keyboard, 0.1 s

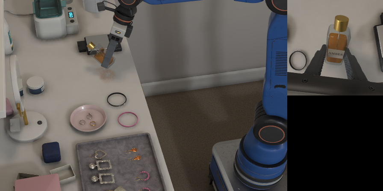R -114 1122 1320, -34 92 -19, 8 23 97, 43. Camera 1943, 1 70 71, 100 -2 0

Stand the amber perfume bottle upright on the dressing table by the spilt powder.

> a2 w4 q2 j3 x10
